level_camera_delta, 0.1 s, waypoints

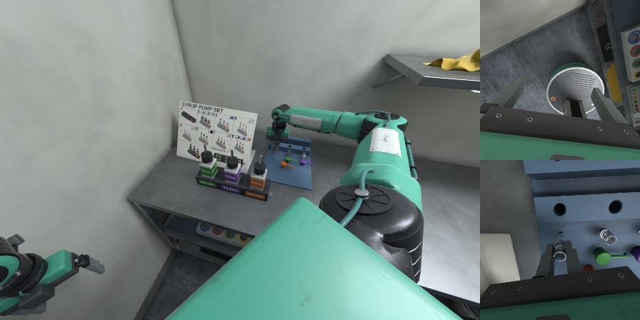R 192 573 681, 0 100 0, 99 0 -14, 18. L -423 511 64, 0 100 0, 77 0 64, 110. Base. Head -40 44. Camera 630, 0 70 71, 100 0 0

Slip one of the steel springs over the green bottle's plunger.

R474433447500500500498 L499500499500500500500 B501500500 E501500
